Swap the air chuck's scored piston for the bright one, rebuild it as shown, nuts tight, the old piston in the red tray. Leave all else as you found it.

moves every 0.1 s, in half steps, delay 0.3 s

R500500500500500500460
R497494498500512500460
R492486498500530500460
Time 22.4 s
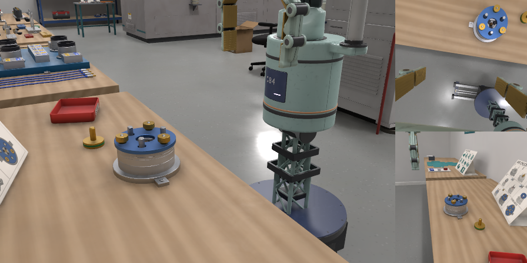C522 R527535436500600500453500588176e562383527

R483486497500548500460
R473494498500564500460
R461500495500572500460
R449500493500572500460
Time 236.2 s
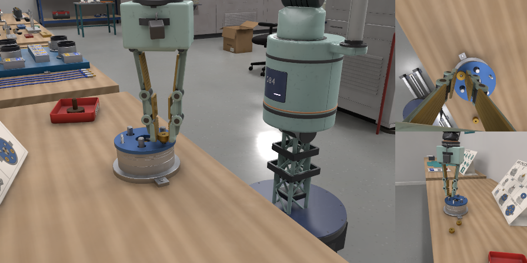C522 R482568430500600500401500511023e531413511

R500504500500578500500
R500502500500578500500
R500502500500580500500
R500502500500580500500
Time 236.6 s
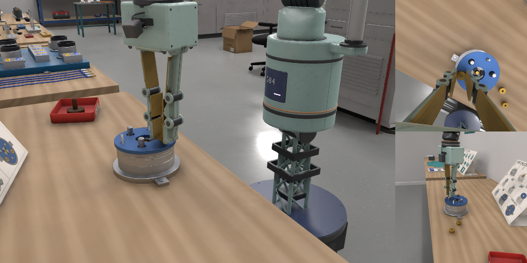C522 R482568430500600500429500571023e531413511

R500504500500578500500
R500504500500578500500
R500504500499578497500
R500504500498578499500
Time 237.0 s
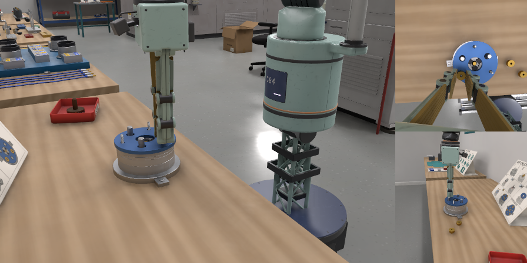C522 R482568430500600500483500599023e531413511

R500504500500578500500
R500502500502578501500
R500502500500578500500
R500502500498578499500
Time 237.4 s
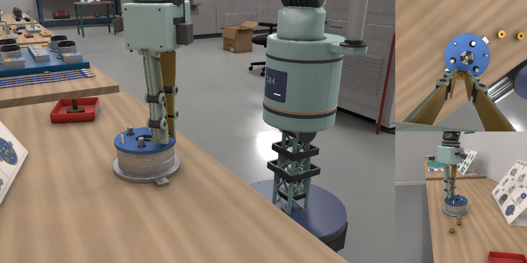C522 R482568430500600499542501591023e531413511

R500502500499578497500
R500502500500578500500
R500502500500578500500
R500504500500574500510
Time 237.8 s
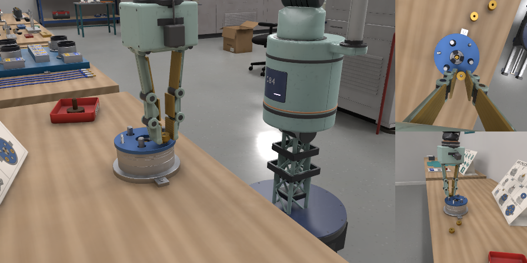C522 R482568430500600499586500550023e531413511

R500504500501548498500
R500502500501518498500
R498502499500502500500
R500498500499494502500
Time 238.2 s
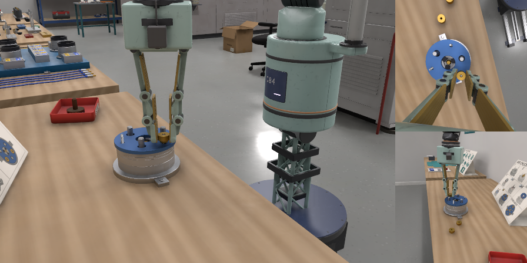C522 R482569430500600500600500496024e531413511

R500498500500468500500
R499498502500438500500
R499498502500424500500
R500498500500420500500
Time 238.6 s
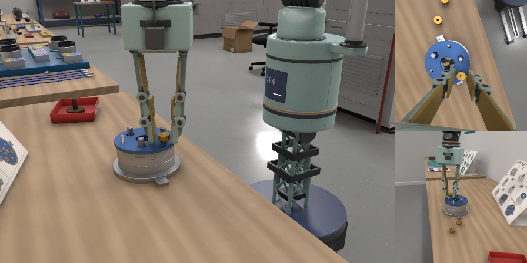C522 R482569430500600500600500497033e531413511

R500500500500420500500
R500502500500422500500
R500500500500422500500
R500500500500422500500
